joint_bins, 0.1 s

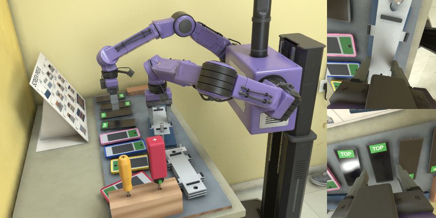R joints 132 -7 4 64 25 -81 23, 620 -170 73, 0 0 -100, 12 -99 0, 75. L joints 123 26 69 105 -35 -94 7, 440 46 81, 0 0 -100, -100 2 0, 55. Torso joints 657. Base. Camera 514 1119 662, -7 -89 -45, -99 11 -6

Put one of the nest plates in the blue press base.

128 128 128 128 128 128 128 203 125 128 127 129 123 132 128 134 128 128 128 128
